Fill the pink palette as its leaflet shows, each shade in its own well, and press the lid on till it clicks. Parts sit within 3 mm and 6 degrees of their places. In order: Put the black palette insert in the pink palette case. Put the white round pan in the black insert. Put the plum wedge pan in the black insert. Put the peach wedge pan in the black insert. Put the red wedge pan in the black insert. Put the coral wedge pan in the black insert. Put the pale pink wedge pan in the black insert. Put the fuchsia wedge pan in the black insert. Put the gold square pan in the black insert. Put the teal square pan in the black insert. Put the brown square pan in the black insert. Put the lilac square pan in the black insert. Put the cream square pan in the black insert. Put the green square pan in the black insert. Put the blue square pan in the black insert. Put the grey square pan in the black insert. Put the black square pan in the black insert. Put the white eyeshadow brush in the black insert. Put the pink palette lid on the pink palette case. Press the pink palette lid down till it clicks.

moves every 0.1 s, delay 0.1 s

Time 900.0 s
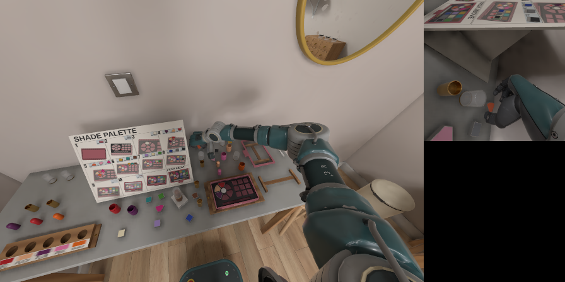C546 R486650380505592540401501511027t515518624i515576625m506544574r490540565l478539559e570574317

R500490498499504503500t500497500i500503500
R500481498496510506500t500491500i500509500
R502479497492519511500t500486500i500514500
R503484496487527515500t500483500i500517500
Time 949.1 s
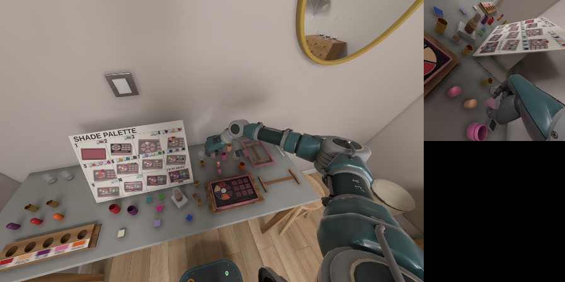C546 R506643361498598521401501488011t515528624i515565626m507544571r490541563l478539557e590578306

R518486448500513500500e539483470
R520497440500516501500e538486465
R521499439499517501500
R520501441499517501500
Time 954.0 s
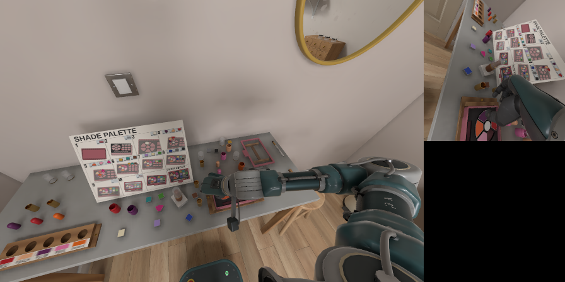C546 R501638306506598520404500529019t515523625i515570625m506543574r490541566l479539560e606579290

R463499482500483498500
R471500485500473497500
R470500485500465497500
R468499486499460496500
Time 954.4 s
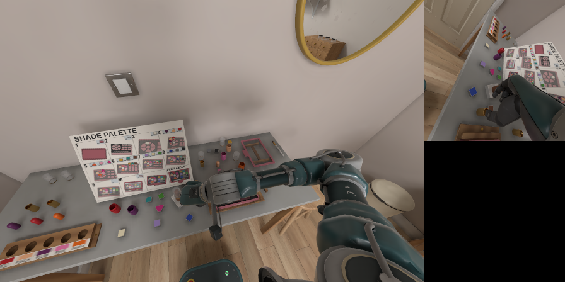C546 R485638299503598522400503501019t515523625i515570625m506543574r490541566l479539560e590586303

R469499486499457496500e461475531
R470499488498456495500e456476529
R471499490497456495500e452480525
R470499494496456495500e446491519
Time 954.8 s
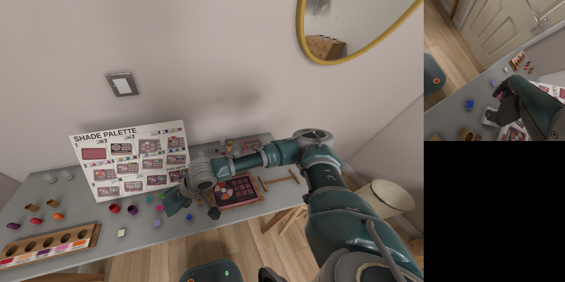C546 R473638294497598520417509444019t515523625i515570625m506543574r490541566l479539560e574578315

R469500497495456495500e442499514
R468500502494456495500e437504509
R467500508494457495500e433502505
R469502514495460495500
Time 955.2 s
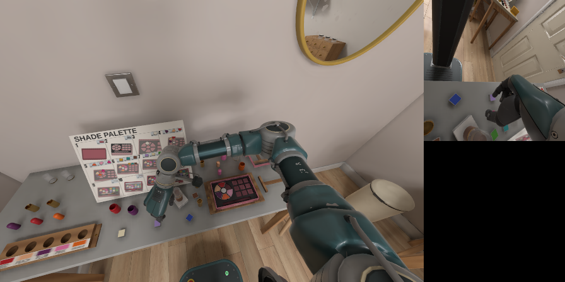C546 R461638294495599510466508406019t515523625i515570625m506543574r490541566l479539560e551576322

R472505516495464496500
R479513514496472497500
R486521510497481497500
R493526505499490498500
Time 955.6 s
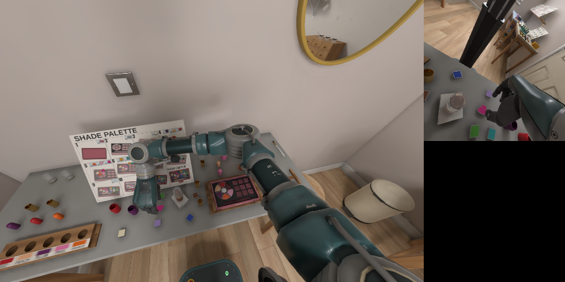C546 R451641300498600500511501401019t515523625i515570625m506543574r490541566l479539560e526578320

R497524502
R500516500
hold
hold
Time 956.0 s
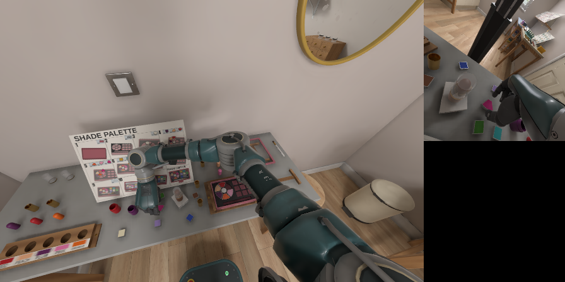C546 R450649301500600500517500401019t515523625i515570625m506543574r490541566l479539560e520582317

hold
hold
hold
R500500500
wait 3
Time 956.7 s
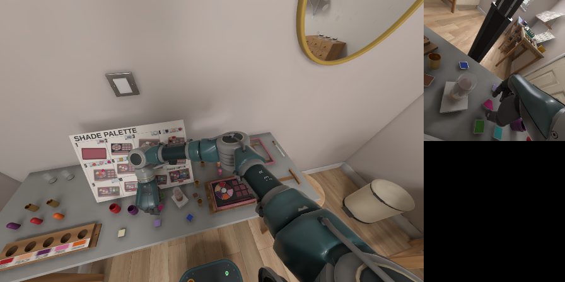C546 R450649301499600500517500401019t515523625i515570625m506543574r490541566l479539560e520582317

R500501499
R499502498
R499504497
R498505497
R499505498
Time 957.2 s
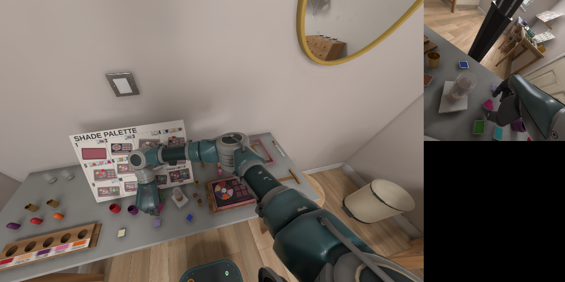C546 R450651300500600500517500401019t515523625i515570625m506543574r490541566l479539560e520583317

R499504499e496499499
R500505499
R500505499
R500505499
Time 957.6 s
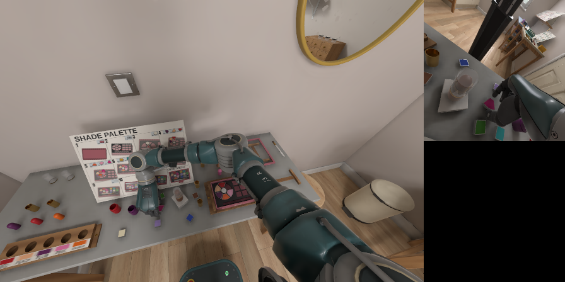C546 R449653300500600500517500401019t515523625i515570625m506543574r490541566l479539560e519584316

R499504500
R499505499e498508497
R500505499e499512496
R500504498e500510496
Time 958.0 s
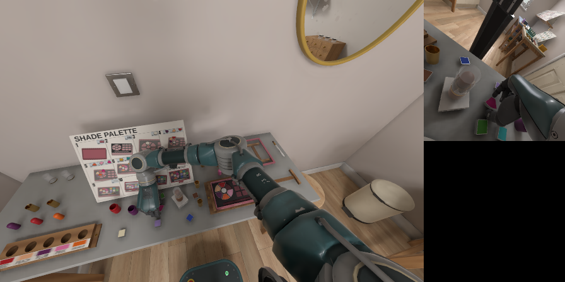C546 R449655301499600500517500401020t515522624i515570625m506543574r490541566l479539560e519586315

R500500499t500501500e498496501
Re498494502
hold
hold
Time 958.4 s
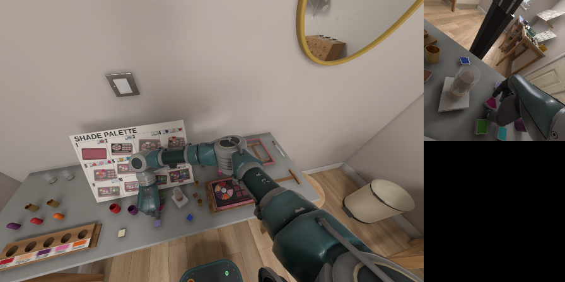C546 R449655301500600500517500401019t515523625i515570625m506543574r490541566l479539560e518585316

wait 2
R501500498t500506500i500496500
R501499498500500499500
R501500498i500496500
Rt500505500i500496500
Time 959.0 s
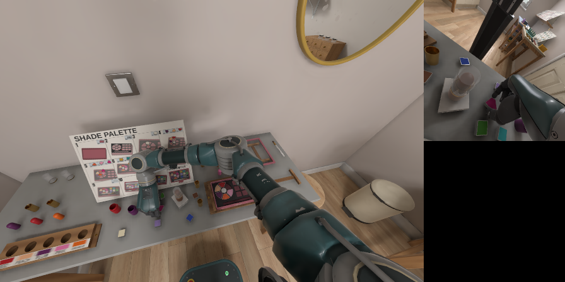C546 R449654300500600500517500401013t515527625i515567625m506543574r490541566l479539560e519585316

Rt500505500i500496500
Ri500495500
Rt500503499i500497499m500500499l500500499
Rm500500498r500500498l500500498
Rm500500497
Rr500500498l500500498
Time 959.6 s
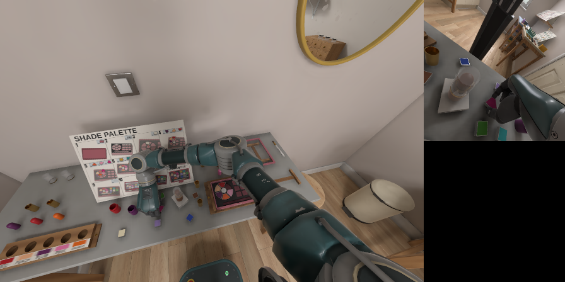C546 R450655300500600500517500401011t515529625i515566625m506543572r490541564l479539558e518585316

R500497498
R502485496500501500500
R505472492500503500500
R515467478500507500500
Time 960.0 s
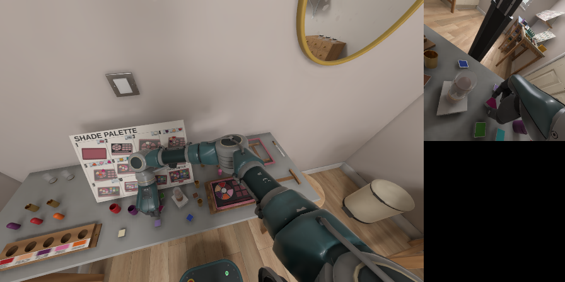C546 R451649299500600500515500401011t515529625i515566625m506543571r490540563l479539557e521583317

R525471465500511500500e538491511
R539483460500515500500e552494510
R549493466499519500500
R558499487499522500500
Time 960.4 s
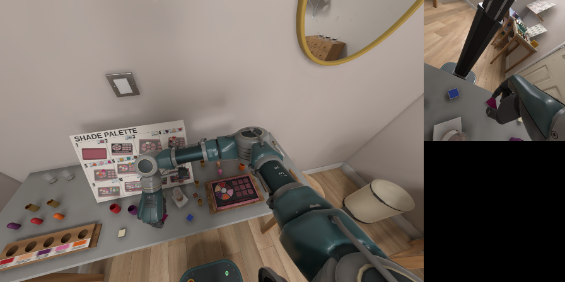C546 R464641285500600501495501400011t515529625i515566625m506543571r490540563l479539557e541580321

R562500511499523500500
R560501530499524500500e584492485
R556501538499525499500e577489479
R552500542499524499500e568488475
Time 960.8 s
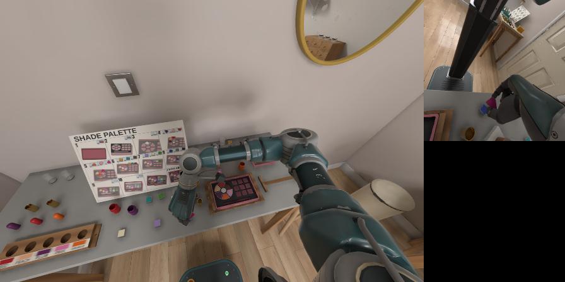C546 R485641292499600500467500406011t515529625i515566625m506543571r490540563l479539557e566579318

R551500543500523499500e558487473
R549501543500521500500e550488472
R547502541500519500500e540489474
R542505536500515499500
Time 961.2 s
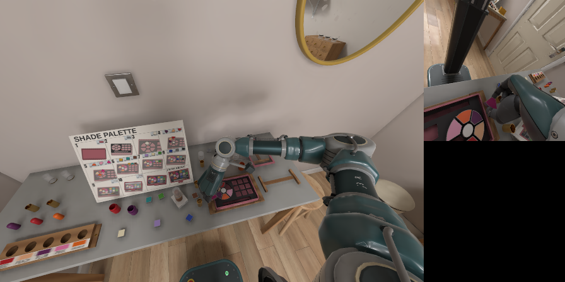C546 R506642309500600499439499421011t515529625i515566625m506543571r490540563l479539557e590574307

R535506531501511499500
R525510522501507499500
R517511514500505500500
R508508506
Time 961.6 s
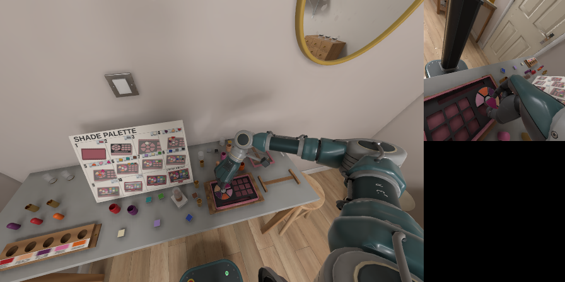C546 R520645321500600499428500431011t515529625i515566625m506543571r490540563l479539557e599572300

R503503502
R499500499501500499500
hold
hold
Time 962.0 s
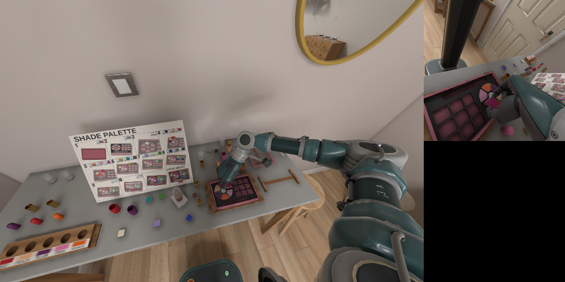C546 R521647322500600499427500432011t515529625i515566625m506543571r490540563l479539557e600573299

hold
hold
R499499499
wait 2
R499501499
R499503500
R499505500500501500500
R499505500
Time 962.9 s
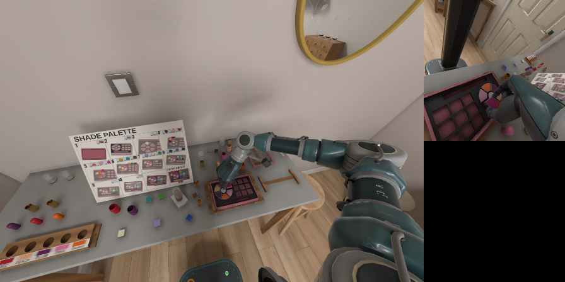C546 R521647322501600499427500432011t515529625i515566625m506543571r490540563l479539557e600573299

R499504499
R499502499
hold
hold
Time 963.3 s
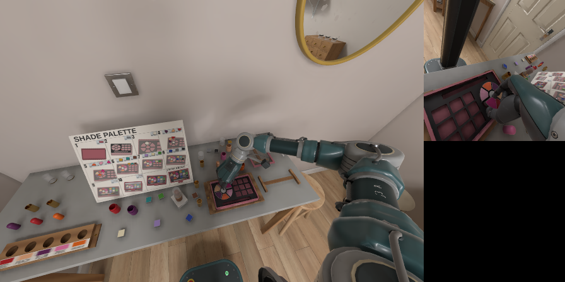C546 R521649323500600499426500433011t515529625i515566625m506543571r490540563l479539557e599574299

R500500499
hold
hold
R500499499
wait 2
Ri500499500m500500499r500500499
Rt500501500
Rt500499500i500501500m500500501r500500501
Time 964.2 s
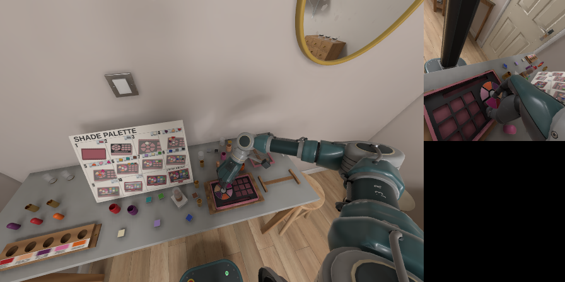C546 R521649323500600499426500433011t515529625i515566625m506543571r490540563l479539557e600574299

Rt500498500i500501500m500500501r500500501
Rt500498500i500502500
Rt500497500i500503500
Rt500497500i500502500m500500501l500500501
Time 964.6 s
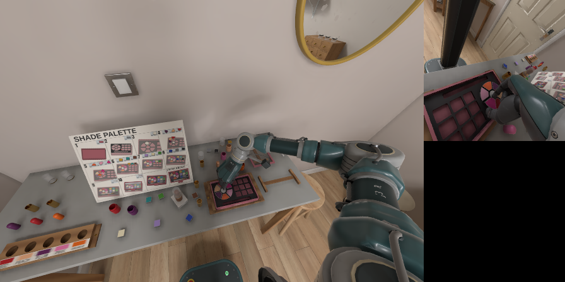C546 R521649323500600499426500433013t515527625i515567625m506543571r490540564l479539557e600574299

Rm500500502r500500501l500500502
Rr500500502
R499497499
R499495499m500500501
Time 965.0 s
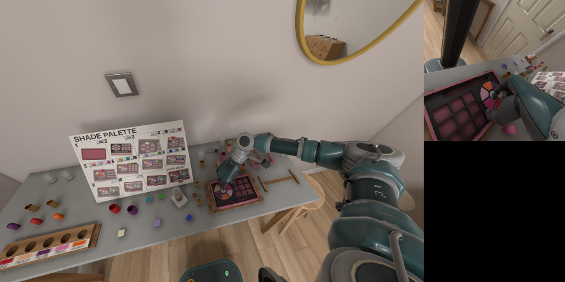C546 R521649323500600499426500433017t515524625i515569625m506543573r490540565l478539559e600574299

R499492499
R500492498
R500494499
Rl501500501
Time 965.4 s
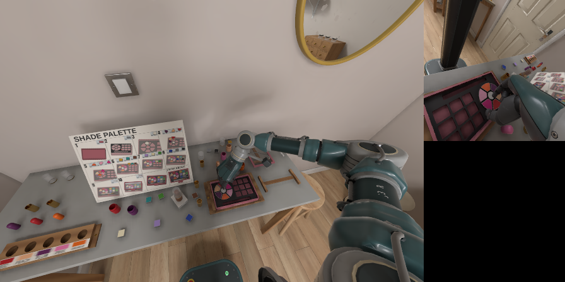C546 R522646322500600499426500433017t515524625i515569625m506543574r490540565l478539559e600573299

R499499499
hold
R499498500t500498500i500502500
R499490508502501502500t500492500i500508500
R498481519504503505500t500487500i500513500
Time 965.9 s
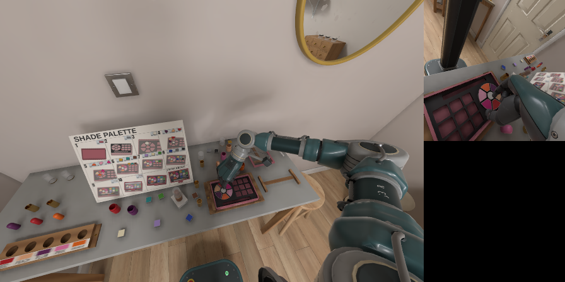C546 R521645324499600500426500433021t515522625i515572626m506543574r490540566l479539560e600573299

R497480534507507508500t500483500i500517500e503493499
R496486546510509511500t500482500i500518500e501496500
R495492556512511515500t500482500i500518500
R495496560513513519500t500483499i500515499
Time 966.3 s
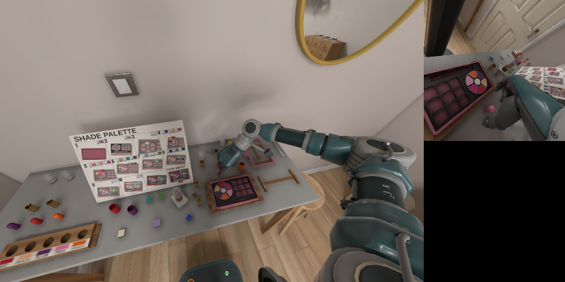C546 R520639339488599511420497440049t515504625i515591626m506543574r490540566l479539560e601571299

R495498561513514521500i500509498
R496500561513513522500
R496502560511512522500e484526505
R496505558509511521500e476528510
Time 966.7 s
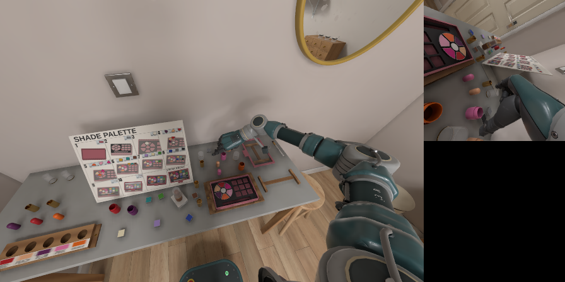C546 R517638365464588531413481454067t515490624i515600625m506543574r490540566l479539560e599578299

R495507552507509518500
R496510544506506514500
R496513531504504510500e464528510
R497515520503503507500e468525507
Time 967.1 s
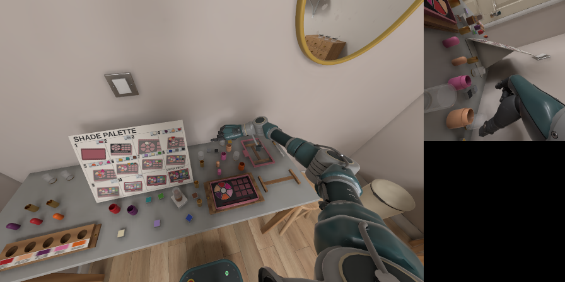C546 R516641387448574543415464461067t515490624i515599626m506543574r490540566l479539560e584591304

R498512508e480515503
Re491505502
hold
hold
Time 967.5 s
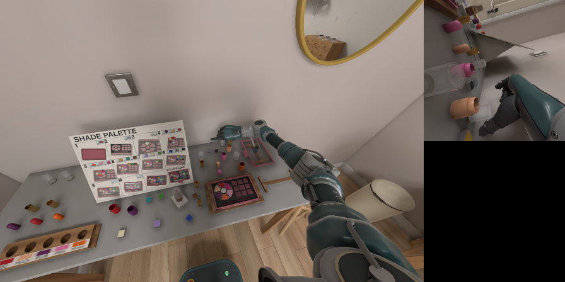C546 R515645389447572545416462461067t515490624i515599626m506543574r490540566l479539560e579595305

hold
R501500500
R502501502
R503501503
R503502502
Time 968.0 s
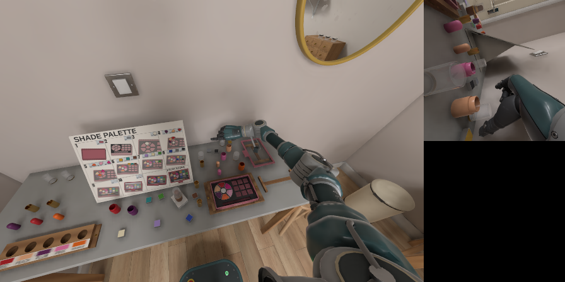C546 R516645390447572545416462462067t515490624i515599626m506543574r490540566l479539560e578595305

R503503501501501499500
R502503501
R502503501
R501504501
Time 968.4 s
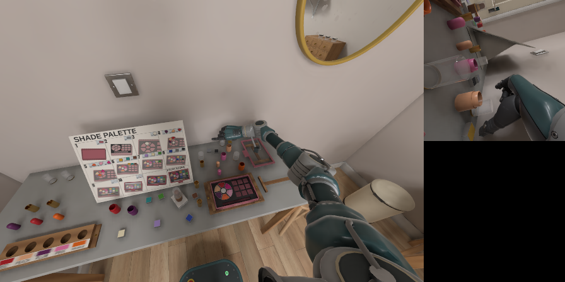C546 R517647392448572546415463462067t515490624i515599626m506543574r490540566l479539560e577595306

R500504500
R500503499
R500502498
R500503498
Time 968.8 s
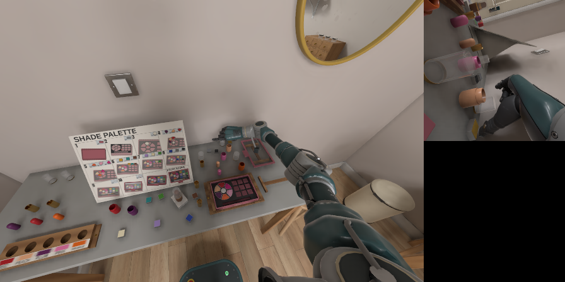C546 R518649392448572546415463462067t515490624i515599626m506543574r490540566l479539560e575596306

R499503498
R499503499
R499502498
R499501499
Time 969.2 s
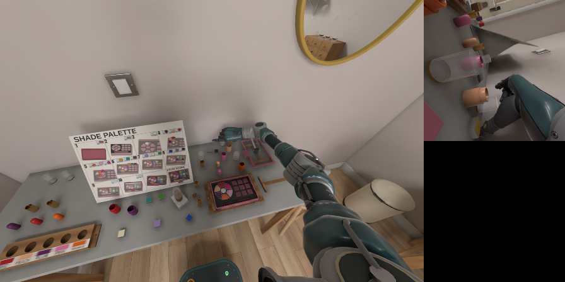C546 R518650392448572546415463462067t515490624i515599626m506543574r490540566l479539560e574596307

R499501498
hold
hold
hold
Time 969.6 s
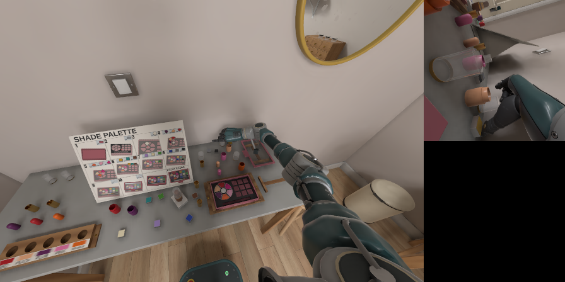C546 R518651392448572546415463462067t515490624i515599626m506543574r490540566l479539560e574596307

hold
hold
hold
R500498498
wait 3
R498499496
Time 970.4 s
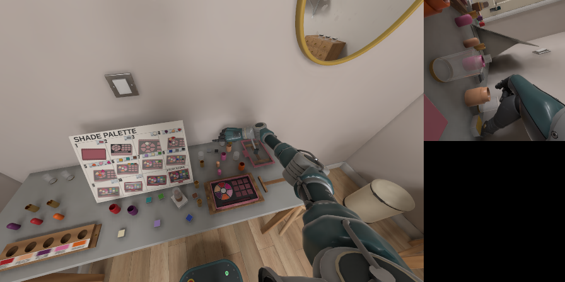C546 R518651392448572546415463462067t515490624i515599626m506543574r490540566l479539560e574596307

R498499493
R498499490
R499499489
R501499489
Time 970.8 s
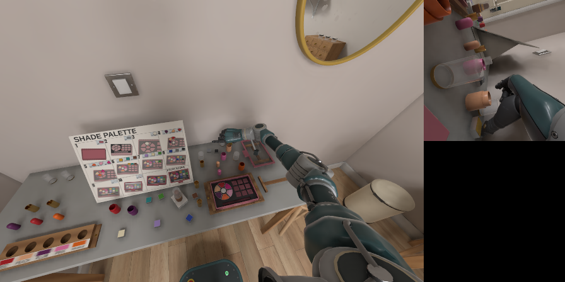C546 R518651389448572546415463462067t515490624i515599626m506543574r490540566l479539560e578597304

R502499489
R504500489
R505499489
R506499490
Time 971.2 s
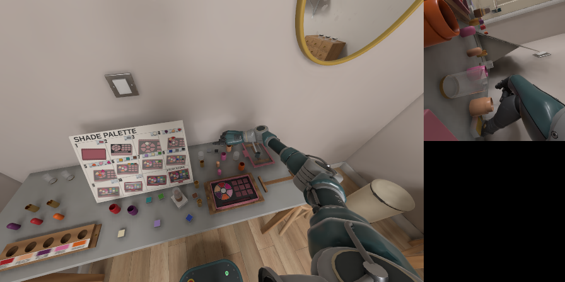C546 R519651386448572546415463462067t515490624i515599626m506543574r490540566l479539560e581598302

R505499491
R504499493
R504499493
R502496496
